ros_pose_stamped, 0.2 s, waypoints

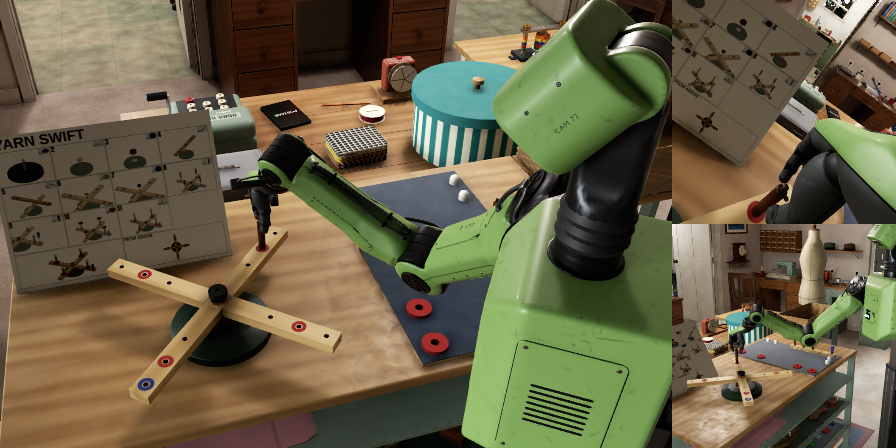R 594 -408 142, 4 1 -100, 64 -77 2, 16, tips 15 25 125, 16 68 126, 6 43 74, -10 40 66. Base. Camera 93 555 947, 27 -75 -60, -94 -35 1
pose: {position: {x: 0.5936, y: -0.4077, z: 0.1422}, orientation: {x: 0.940, y: 0.340, z: 0.020, w: 0.004}}
gripper: {position: 0.0158}
thumb: {thumb_x: 0.0148, thumb_y: 0.0250, thumb_z: 0.1249}
index: {index_x: 0.0156, index_y: 0.0681, index_z: 0.1257}
middle: {middle_x: 0.0060, middle_y: 0.0435, middle_z: 0.0741}
ring: {ring_x: -0.0101, ring_y: 0.0403, ring_z: 0.0659}
base: {forward: 0.0000, left: 0.0000, turn_left: 0.000}

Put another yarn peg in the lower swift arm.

pose: {position: {x: 0.5936, y: -0.4080, z: 0.1740}, orientation: {x: 0.943, y: 0.332, z: 0.020, w: 0.004}}
gripper: {position: 0.0170}
thumb: {thumb_x: 0.0149, thumb_y: 0.0242, thumb_z: 0.1249}
index: {index_x: 0.0154, index_y: 0.0690, index_z: 0.1257}
middle: {middle_x: 0.0060, middle_y: 0.0439, middle_z: 0.0741}
ring: {ring_x: -0.0101, ring_y: 0.0403, ring_z: 0.0660}
